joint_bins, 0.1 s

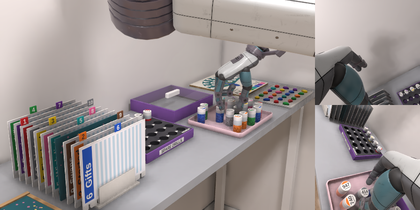R joints 103 70 -88 109 82 -42 -1, 698 -310 875, 1 0 -100, 76 65 1, 21, tips 21 29 153, 22 87 155, 8 54 92. L joints 122 24 -55 85 58 -105 47, 831 66 1326, 0 0 -100, -100 0 0, 119, tips 22 14 152, 30 -130 154, 6 -130 154. Torso joints 429. Camera 145 890 1325, 54 -78 -33, -82 -57 0

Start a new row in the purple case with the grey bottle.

127 128 128 127 127 129 128 35 128 129 128 128 126 128 128 128 128 128 128 128 128 128 128 128 255 128 128 128 128 128 128 128 128 128 128
